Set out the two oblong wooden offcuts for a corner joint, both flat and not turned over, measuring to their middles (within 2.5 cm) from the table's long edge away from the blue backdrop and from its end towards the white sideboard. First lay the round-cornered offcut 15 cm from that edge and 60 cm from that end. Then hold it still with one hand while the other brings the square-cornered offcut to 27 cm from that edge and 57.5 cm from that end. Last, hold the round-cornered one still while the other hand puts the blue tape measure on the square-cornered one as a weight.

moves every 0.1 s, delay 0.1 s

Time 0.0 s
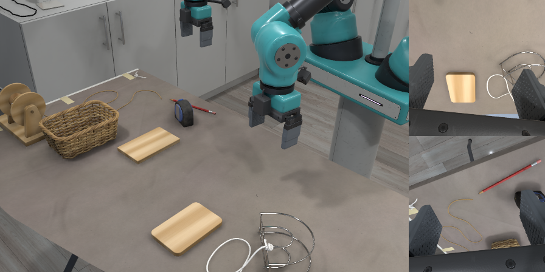C534 R493631583499600500557500418094 L537635456500600500557500418094

hold
L497501498
L493504496499499502500
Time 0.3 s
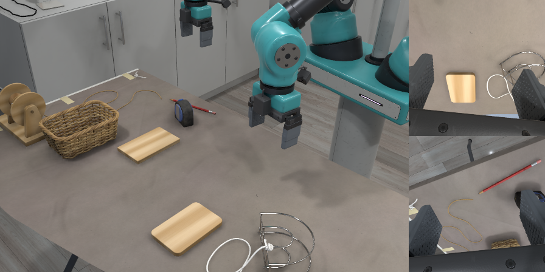C534 R493631583499600500557500418094 L537635455500600500557500418094

L486509491497498504500
L477514486495497506500
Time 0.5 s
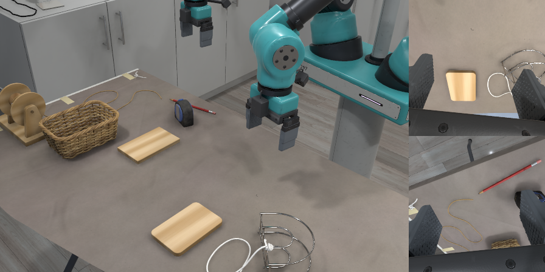C534 R493631583499600500557500418094 L532638453496600497559500419094

L469519482493496507500
L464521479492495509500
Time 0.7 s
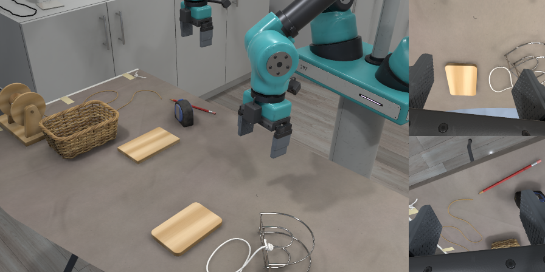C534 R493631583499600500557500418094 L527641450492599493561499420094

L462523478492495510500
L462525478492496509500
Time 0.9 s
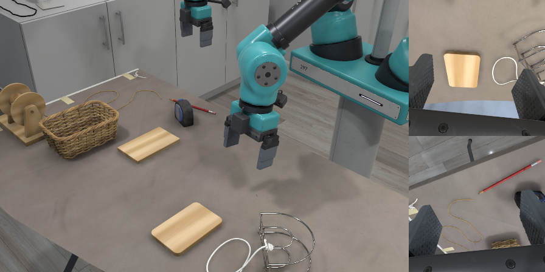C534 R493631583499600500557500418094 L519646445486598487564499423094

L463528479492496509500
L465530480492496509500
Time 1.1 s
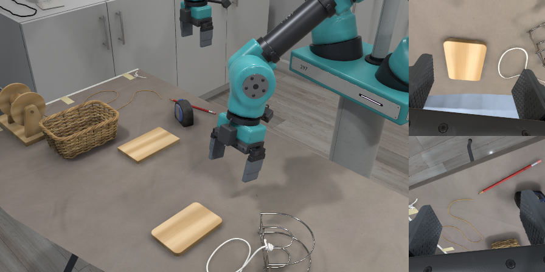C534 R493631583499600500557500418094 L511652441480596481566499425094

L469528482493496509500
L472527484494496508500
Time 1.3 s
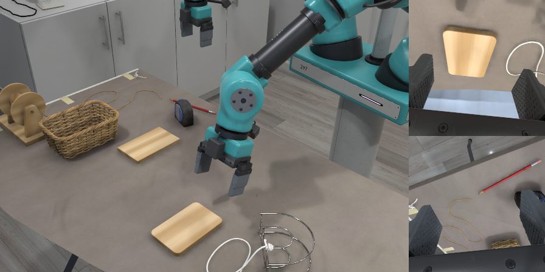C534 R493631583499600500557500418094 L504658437475594476568499427094

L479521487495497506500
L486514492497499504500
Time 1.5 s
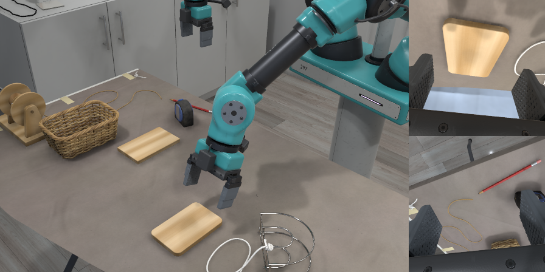C534 R493631583499600500557500418094 L499663434472592472570500429094

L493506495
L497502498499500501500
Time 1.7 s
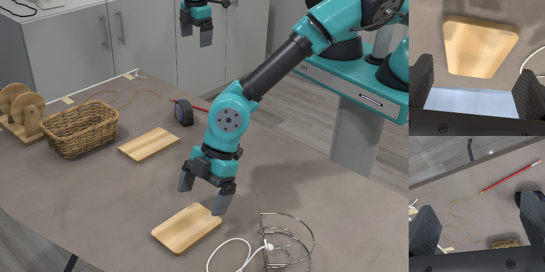C534 R493631583499600500557500418094 L497665433470591471570500429094

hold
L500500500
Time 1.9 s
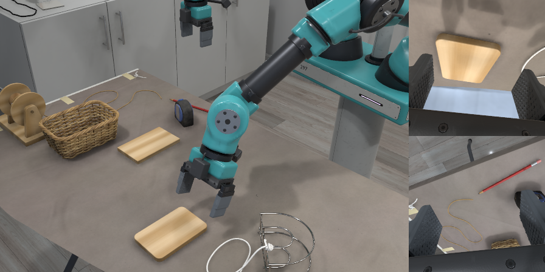C534 R493631583499600500557500418094 L497665433470591470570500429094

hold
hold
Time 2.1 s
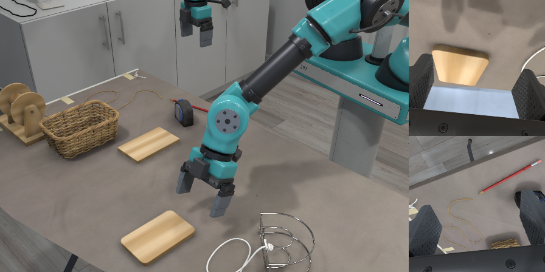C534 R493631583499600500557500418094 L497665433470591470570500429094

L498499499
L494498497499500501500
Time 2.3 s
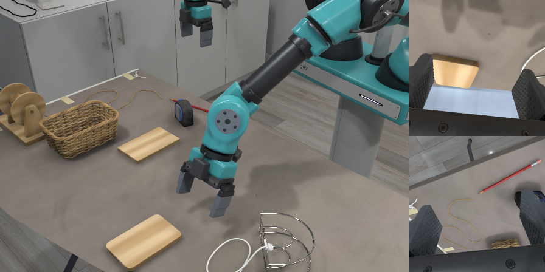C534 R493631583499600500557500418094 L497665433470591470570500429094

L486497493497501503500
L477496488496501504500
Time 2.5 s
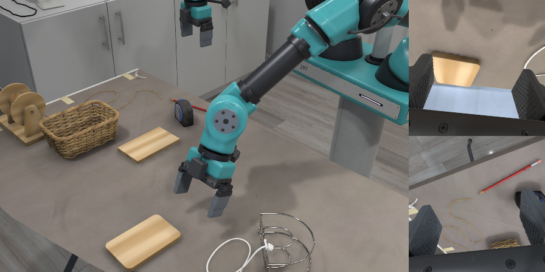C534 R493631583499600500557500418094 L494664431468589469570500428094

L472498485495501504500
L471501485495502505500
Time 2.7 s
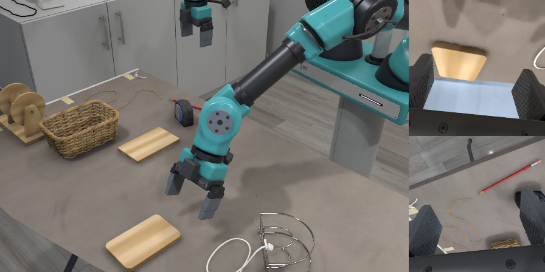C534 R493631583499600500557500418094 L488663428465587466569500428094

L476502488496502505500
L484502492497501503500
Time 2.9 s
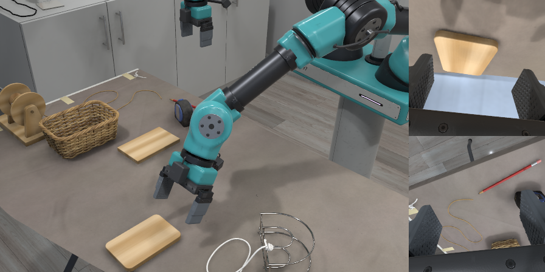C534 R493631583499600500557500418094 L483664426461585464568500427094

L492501495
L496501498499500501500
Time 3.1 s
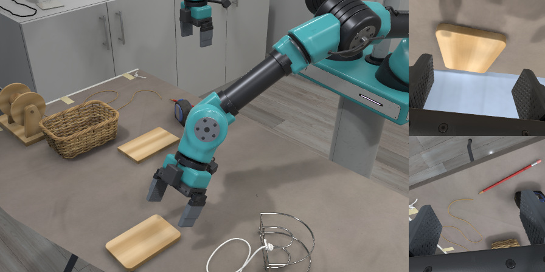C534 R493631583499600500557500418094 L481664424461584463568500427094

L499500500
hold
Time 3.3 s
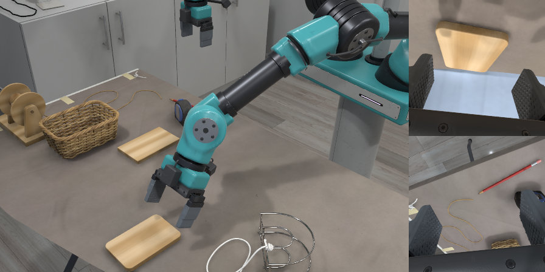C534 R493631583499600500557500418094 L480664425460584463568500427094

hold
L496502498499500501500
